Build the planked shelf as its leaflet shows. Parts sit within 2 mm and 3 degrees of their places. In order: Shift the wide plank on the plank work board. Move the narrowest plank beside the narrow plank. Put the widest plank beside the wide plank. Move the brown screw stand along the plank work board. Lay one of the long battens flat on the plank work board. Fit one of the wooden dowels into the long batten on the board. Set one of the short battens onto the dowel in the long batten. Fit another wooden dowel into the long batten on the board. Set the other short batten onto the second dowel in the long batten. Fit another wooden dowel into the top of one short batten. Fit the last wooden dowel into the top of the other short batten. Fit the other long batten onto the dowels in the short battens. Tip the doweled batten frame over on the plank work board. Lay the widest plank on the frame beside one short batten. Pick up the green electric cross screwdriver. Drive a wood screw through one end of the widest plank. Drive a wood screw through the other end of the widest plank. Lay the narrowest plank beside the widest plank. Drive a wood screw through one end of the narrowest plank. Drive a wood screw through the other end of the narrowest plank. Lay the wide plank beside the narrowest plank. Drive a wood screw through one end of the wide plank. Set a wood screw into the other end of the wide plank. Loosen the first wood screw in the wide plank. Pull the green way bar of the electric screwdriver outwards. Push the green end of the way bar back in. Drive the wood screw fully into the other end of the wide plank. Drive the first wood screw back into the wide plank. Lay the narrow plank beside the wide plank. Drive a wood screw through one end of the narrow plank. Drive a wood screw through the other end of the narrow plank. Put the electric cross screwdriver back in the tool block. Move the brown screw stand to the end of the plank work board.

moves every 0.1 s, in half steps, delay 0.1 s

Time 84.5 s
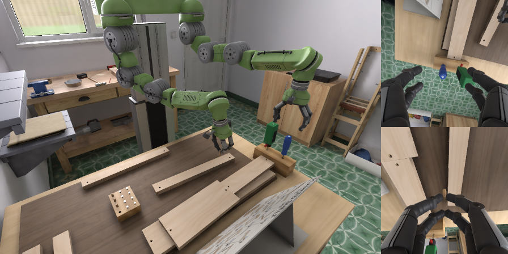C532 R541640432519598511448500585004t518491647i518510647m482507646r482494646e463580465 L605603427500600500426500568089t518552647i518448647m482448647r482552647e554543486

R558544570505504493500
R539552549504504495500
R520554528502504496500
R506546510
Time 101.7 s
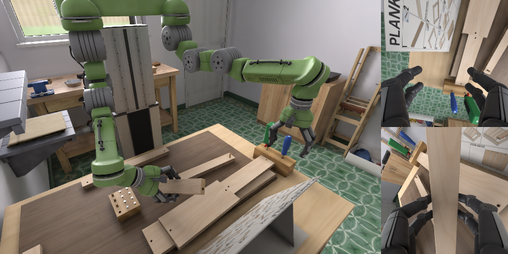C532 R488634371562567540493556418040t519473645i518529646m482529646r482473646e419571414 L587603386500600500426500568089t518552647i518448647m482448647r482552647e536543445

R597486581499490473500
R596486583496490472500
R594486584495490471500
R592486585495492471500
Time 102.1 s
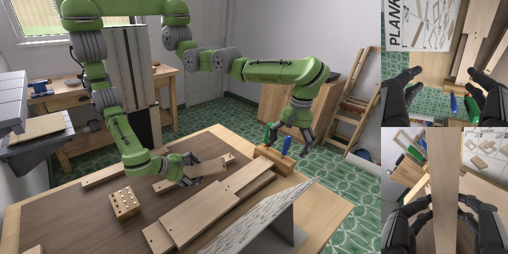C532 R508631387570556544509554417040t519473645i518529646m482529646r482473646e422574421 L587603386500600500426500568089t518552647i518448647m482448647r482552647e536543445

R592486585495492471500
R591488586492492470500
R589486587491492468500
R586486591490492466500
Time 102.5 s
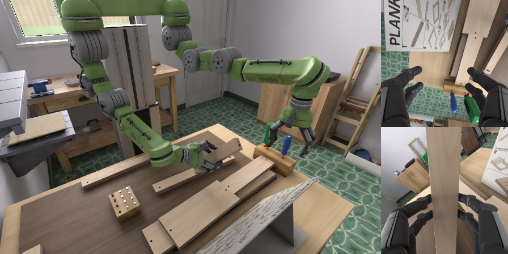C532 R527628404577544547525547415040t519473645i518529646m482529646r482473646e426578427 L587603386500600500426500568089t518552647i518448647m482448647r482552647e536543445

R583484593488492463500
R577484599484492461500
R567484602482492457500
R547486598480494454500 L495498503
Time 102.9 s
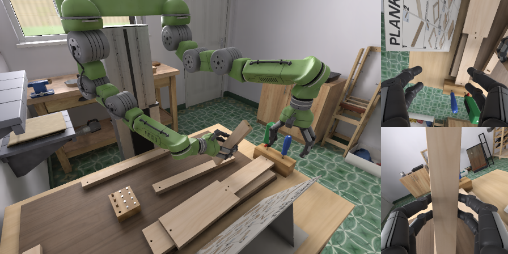C532 R545625422583529549540532414040t519473645i518529646m482529646r482473646e430584431 L587603386500600500426500568089t518552647i518448647m482448647r482552647e536543445

R528488590482496453500
R510494570485496458500
R500500548489498465500
R496512525495498475500
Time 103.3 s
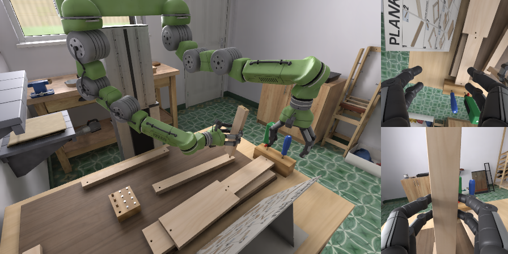C532 R552622440586509550549507413040t519473645i518529646m482529646r482473646e431591437 L587603387500600500426500568089t518552647i518448647m482448647r482552647e536543445

R497522511501500486500
R498514504
R497506502
hold
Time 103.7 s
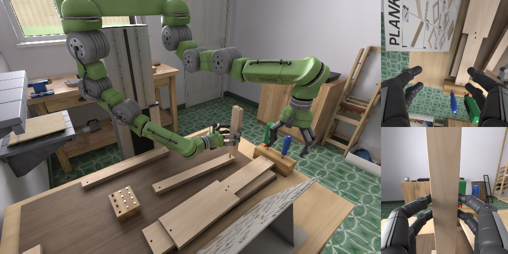C532 R552625443587499550550500413040t519473645i518529646m482529646r482473646e431595438 L587603386500600500426500568089t518552647i518448647m482448647r482552647e536543445

hold
hold
hold
R496498498
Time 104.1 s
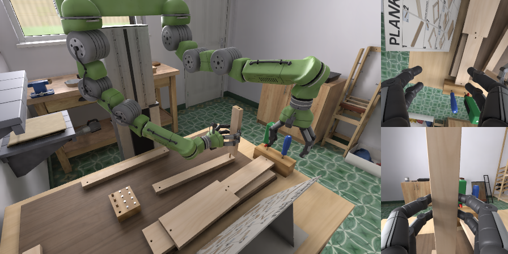C532 R552625444587499550550500413040t519473645i518529646m482529646r482473646e431595438 L587603387500600500426500568089t518552647i518448647m482448647r482552647e536543445

R495498499
R495498499
hold
hold
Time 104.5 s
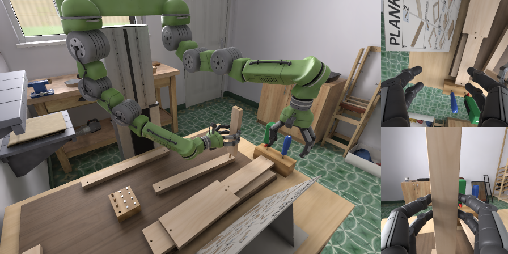C532 R552625443587499550550500413040t519473645i518529646m482529646r482473646e431595438 L587603386500600500426500568089t518552647i518448647m482448647r482552647e536543445

hold
R497508502
R495518503498498501500
R493526504
R495526503
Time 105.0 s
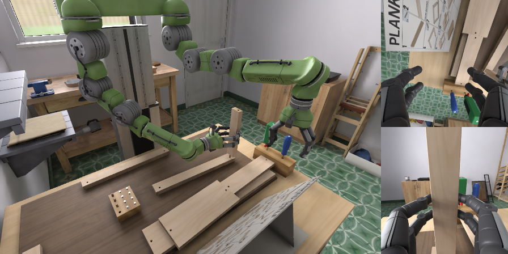C532 R552628443586500551551499414040t519473645i518529646m482529646r482473646e432596438 L587603387500600500426500568089t518552647i518448647m482448647r482552647e536543445

R492532502500500500500
R490536503
hold
R493528504
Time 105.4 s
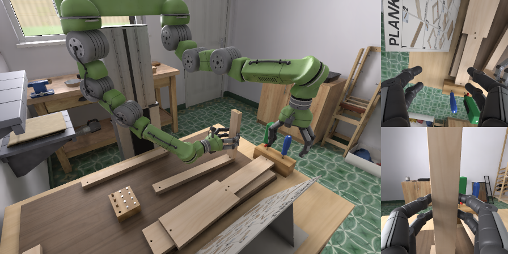C532 R551630443586498551551498414040t519473645i518530646m482529646r482473645e433596437 L586603387501600500426501568089t518552647i518448647m482448647r482552647e536543445

hold
hold
hold
R491530505498500501500
R490534506
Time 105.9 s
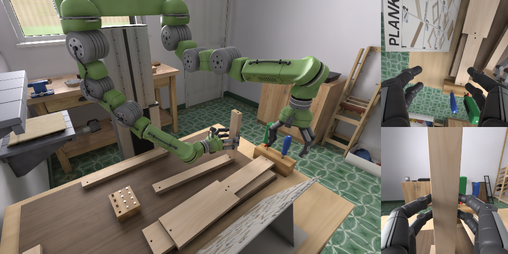C532 R552630443586498551551499414040t519473645i518530646m482529646r482472645e434596437 L586603387501600500426500568089t518552647i518448647m482448647r482552647e536543445

hold
R491532505498500504500
R492532507
hold
hold
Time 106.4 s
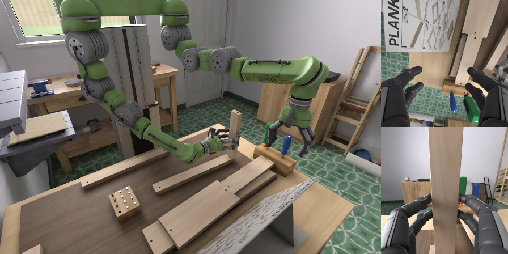C532 R552631443586497550550497414040t519473645i518530646m482529646r482472645e434597436 L586603387501600500426501568089t518552647i518448647m482448647r482552647e536543445

hold
R493518504499500503500
R493508504
R493498508498500501500
R492492514499500498500
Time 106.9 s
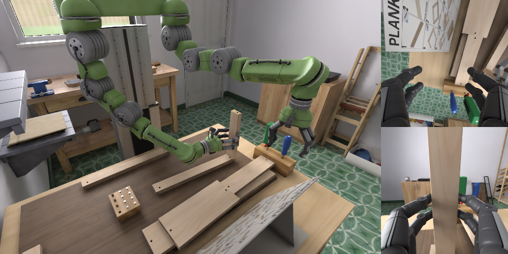C532 R551630443586498550550498414040t519473645i518530646m482529646r482472646e433597437 L586603386500600500426500568089t518552647i518448647m482448647r482552647e536543445

R489490520499500498500
R485490522
R487494517
hold
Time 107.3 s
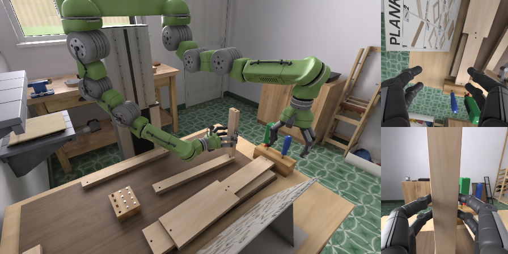C532 R550629447586498550550497414040t519473645i518529646m482529646r482473646e430598439 L587603386500600500426500568089t518552647i518448647m482448647r482552647e536543446

hold
hold
hold
hold
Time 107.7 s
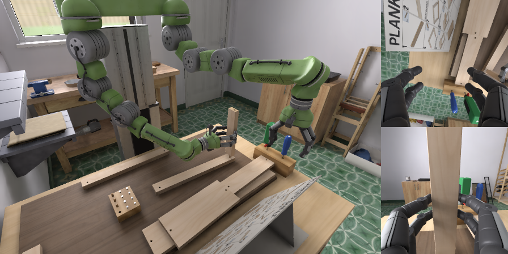C532 R549629447586497550550497414040t519473645i518529646m482529646r482473646e429598439 L587603386500600500426500568089t518552647i518448647m482448647r482552647e536543445

R498502501501500502500
R498508501500500504500
R497514502
R497514502
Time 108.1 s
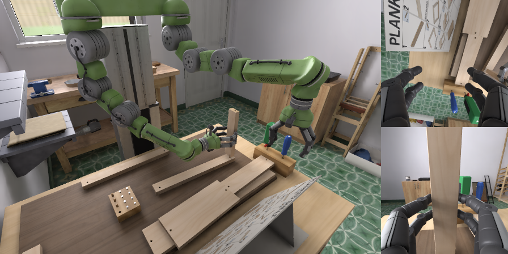C532 R550631447586499551550498414040t519473645i518529646m482529646r482473646e430598439 L587603387500600500426500568089t518552647i518448647m482448647r482552647e536543445

R497510502
hold
hold
R496518500
R494530501
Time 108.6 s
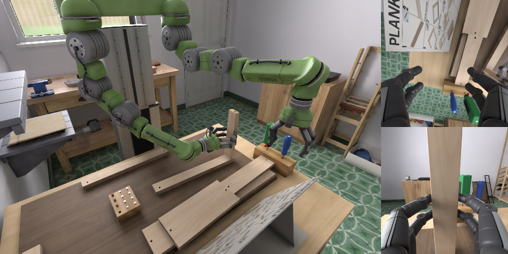C532 R549632447586499550550498414040t519473645i518529646m482529646r482472646e430598439 L586603387500600500426500568089t518552647i518448647m482448647r482552647e536543445

R492536502
R490540503
R490538503
hold
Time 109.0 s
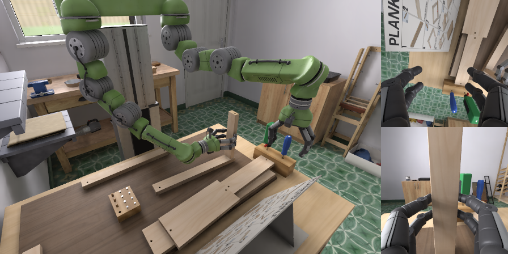C532 R549634447586497550550497414040t519473645i518530646m482529646r482472645e432598438 L586603387501600500426501568089t518552647i518448647m482448647r482552647e536543445

hold
hold
R490534503499500503500
R490536503500500500500
hold
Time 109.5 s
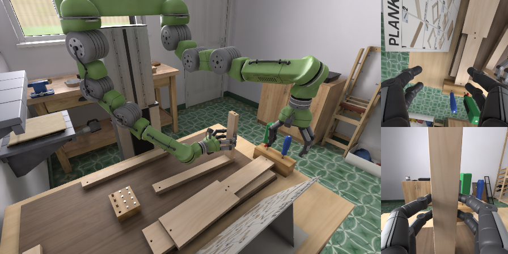C532 R549634447586497550550497414040t519473645i518530646m482529646r482472645e432599438 L586603387501600500426501568089t518552647i518448647m482448647r482552647e536543445

hold
hold
R495516503499500503500t499523492i500465487m500466487r500534487
R497502502500500500500t500501500i500499500m500499500r500501500
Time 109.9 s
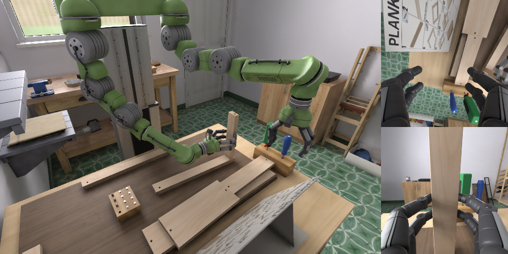C532 R549635447586496551550497414041t519473645i518530646m482529645r482472646e433599438 L586603387501600500426501568089t518552647i518448647m482448647r482552647e536543445

R498500501t500499500i500501500m500501500r500499500
Rt500499500i500501500
Rt500499500i500501500m500501500r500499500
Rt500498500i500501500m500501500r500499500
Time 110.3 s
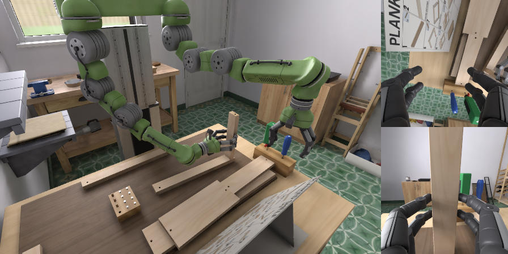C532 R550635447586496550550497414046t519470646i518532647m482531646r482469646e432599438 L587603386500600500426500568089t518552647i518448647m482448647r482552647e536543445

Rt500491500i500508500m500508500r500491500
Rt499489501m500509501r500490501
Rt499493501m500507501r500493501
Ri500502500r500498500
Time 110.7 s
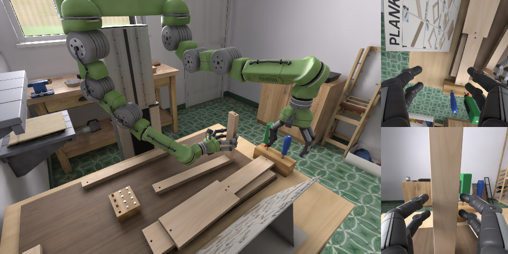C532 R549635447586496551550497414062t519461646i518539647m482538646r482461647e432599438 L586603387500600500426500568089t518552647i518448647m482448647r482552647e536543445

R495498499t500503500i500497500m500497500r500503500
R478500490t500509500i500491500m500491500r500509500
R459498477t500512500i500488500m500488500r500512500e476498498 Le501500497
R447482459505500497500t500512500i500488500m500488500r500512500
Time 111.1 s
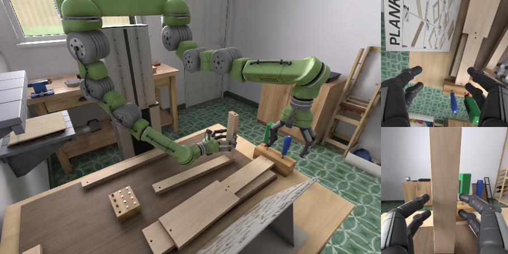C532 R547635446586496551550497414053t519466647i518535647m482534647r482465647e431599438 L587603386500600500426500568089t518552647i518448647m482448647r482552647e536543445

R445458444512498493500t500512500i500488500m500487500r500512500
R452438433521496488500t500512500i500488500m500488500r500513500
R464420429524494486500t500511496i500484495m500484495r500516495
R470412427527494487500t500502500i500498500m500498500r500502500
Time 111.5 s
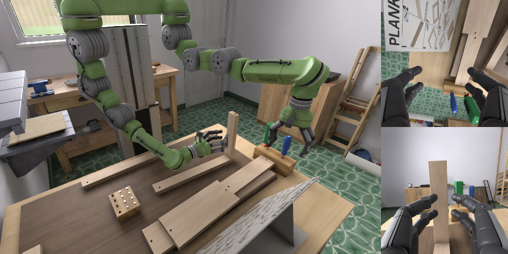C532 R537626434585486551552503414022t519482647i518520647m482519647r482480647e424599437 L586603387500600500426500568089t518552647i518448647m482448647r482552647e536544445

R471408425526492490500t500502499i500497499m500497499r500503499
R468410424522490494500t500515494i500479491m500479491r500522491
R467410422518488499500t500500501i500500501m500501501r500500501
R463416420515484503500t500505499i500491497m500491497r500509497
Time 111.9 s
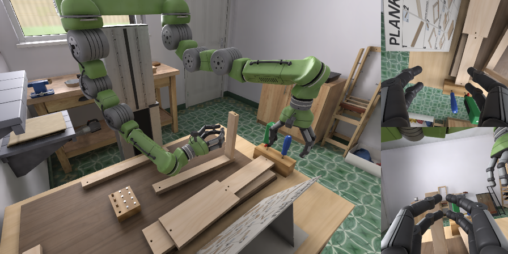C532 R531607419581474552557514419000t519492643i518506642m482506642r482494642e424597433 L587603386500600500426500568089t518552647i518448647m482448647r482552647e536544445

R460422414512482505500t500492504i500511505m500510504r500490504
R455438408505478513500i500508503
R450454404497474520500t500494502
R440486407488470532500
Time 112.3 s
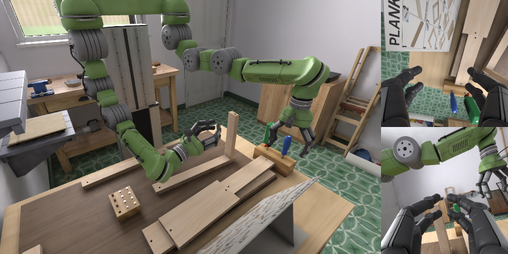C532 R522593401575476561566523428014t519485647i518514646m482515646r482486646e426592423 L586603386500600500426500568089t518552647i518448647m482448647r482552647e536544445

R434516416481468543500m500501500
R429544432472472553500
R428560451466478554500
R426570466463482556500
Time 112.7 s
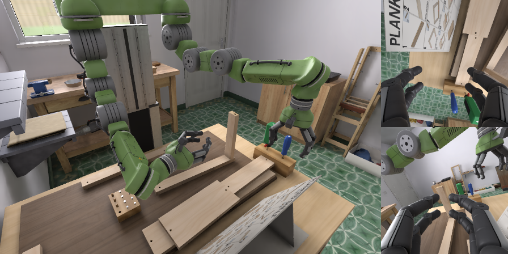C532 R509599385564507576570535438017t519483647i518516646m482516646r482484647e430582405 L587603386500600500426500568089t518552647i518448647m482448647r482552647e536544446

R424572476460486555500
R422572485458492556500
R420574488457496554500
R417572492457498554500
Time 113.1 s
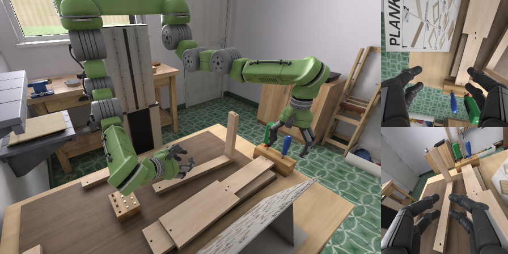C532 R493615380548549573559543432017t519483647i518516646m482516646r482484647e428577402 L586603386500600500426500568089t518552647i518448647m482448647r482552647e536544446

R415570493456500553500
R412568495456504553500
R408566497455506551500
R404562497455508551500
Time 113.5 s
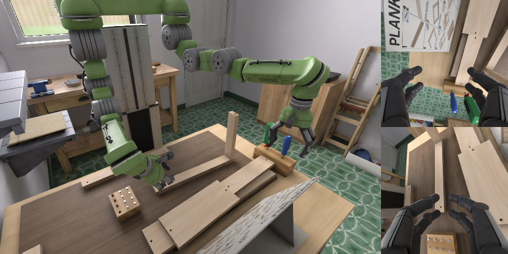C532 R475630377525582552542539418017t519483647i518516646m482516646r482484647e423581411 L586603386500600500426500568089t518552647i518448647m482448647r482552647e536544446

R401560496454510549500
R397556497456512548500
R396552495457512545500
R397546492459512542500
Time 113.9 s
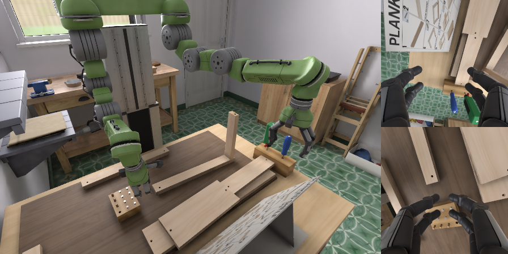C532 R454643375498597523524523406017t519483647i518516646m482516646r482484647e417591425 L586603386500600500426500568089t518552647i518448647m482448647r482552647e536544445

R397542489463512537500
R408534488470512528500
R420526486477508520500
R438518487485506513500
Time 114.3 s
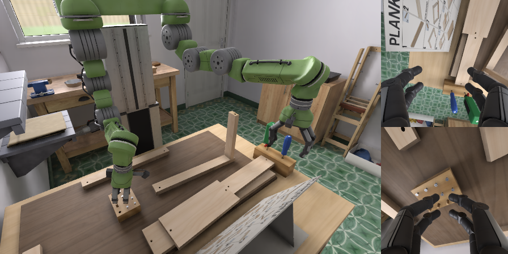C532 R434650372477597502512504401017t519483647i518516647m482516646r482484647e411601436 L586603386500600500426500568089t518552647i518448647m482448647r482552647e536544445

R452512488492504507500
R474506494
R490500499
hold
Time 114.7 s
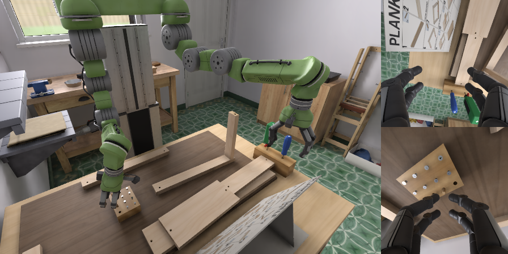C532 R426653369473596498509500400017t519483647i518516647m482516646r482484647e408604439 L586603386500600500426500568089t518552647i518448647m482448647r482552647e536544445

hold
R499500503
hold
R498506501
R498516501500502500500
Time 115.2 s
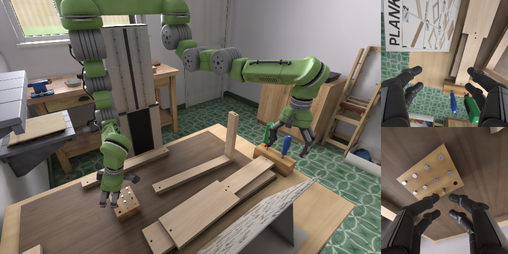C532 R426653369473596497509500400017t519483647i518516647m482516646r482484647e408604439 L586603386500600500426500568089t518552647i518448647m482448647r482552647e536544445

R498524501
R499528503
R499520503
R499510503
